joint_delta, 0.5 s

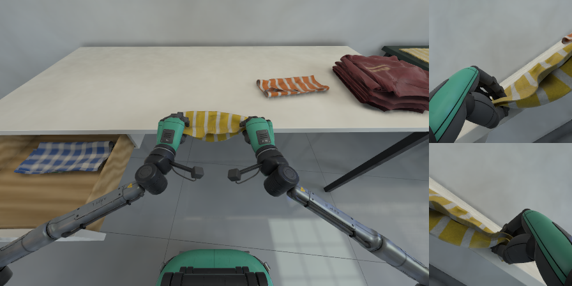R joints 24 44 -42 129 -41 -47 76, 553 -102 797, 77 12 -63, 62 10 77, 0, tips 17 41 125, 22 55 127, 2 47 126, -13 47 122, -27 49 110. L joints 33 48 -52 127 -41 -53 82, 559 100 792, 76 -11 -64, -63 9 -77, 6, tips 17 -37 121, 21 -54 122, 4 -61 123, -13 -60 122, -28 -62 110. Torso joints 128. Base. Head 0 35. Camera 208 0 1152, 62 0 -79, 0 -100 0

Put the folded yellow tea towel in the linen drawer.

R500500500499501500500500t503535481i496476489m503491494r500501500l500500500 L502506504511513494491506t498505503i500497503m500500501r500506500l500505500 B500500500
